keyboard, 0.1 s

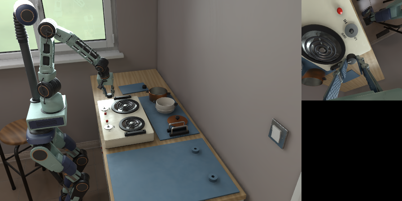R -285 859 1623, 3 91 41, -100 1 4, 35. Base. Camera 1009, 0 49 87, 100 0 0

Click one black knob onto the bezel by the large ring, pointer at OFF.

> a7 r2 s21 q3 x11
